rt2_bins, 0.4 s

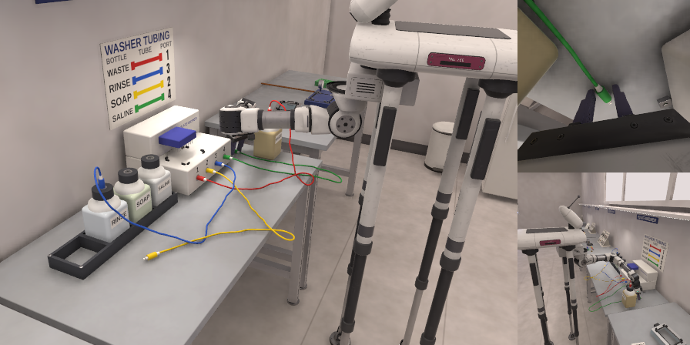R 699 -332 14, 24 -14 -96, 51 86 0, 32. Base. Camera 183 1409 823, 20 -87 -45, -97 -25 4

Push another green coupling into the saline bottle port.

0 128 128 128 128 128 128 255 128 128 128
